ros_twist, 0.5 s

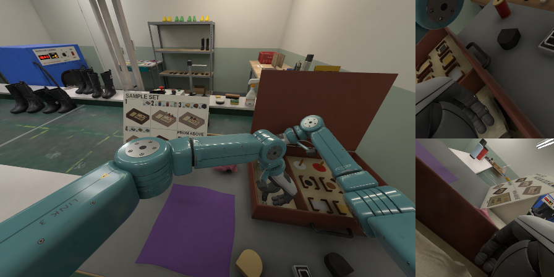R 600 -236 52, 4 20 -98, 23 95 20, 20, tips 15 29 124, 21 64 125, 4 65 125. L 405 -207 52, 3 20 -98, 16 97 20, 20, tips 15 -30 124, 21 -64 125, 4 -64 125. Base. Head 0 37. Camera 161 0 490, 80 0 -60, 0 -100 0

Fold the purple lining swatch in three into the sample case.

right_twist: {linear: {x: 0.000, y: 0.004, z: 0.053}, angular: {x: -0.04, y: 0.00, z: 0.00}}
right_gripper: {position: 0.023}
right_thumb: {thumb_x: -0.001, thumb_y: -0.004, thumb_z: 0.000}
right_index: {index_x: 0.000, index_y: 0.004, index_z: 0.000}
right_middle: {middle_x: 0.000, middle_y: 0.004, middle_z: 0.000}
left_twist: {linear: {x: 0.001, y: 0.005, z: 0.055}, angular: {x: -0.03, y: 0.00, z: -0.02}}
left_gripper: {position: 0.022}
left_thumb: {thumb_x: 0.000, thumb_y: 0.004, thumb_z: 0.000}
left_index: {index_x: 0.000, index_y: -0.004, index_z: 0.000}
left_middle: {middle_x: 0.000, middle_y: -0.004, middle_z: 0.000}
cmd_vel: {linear: {x: 0.000, y: 0.000}, angular: {z: 0.000}}
head: {pan: 0.00, tilt: 0.00}
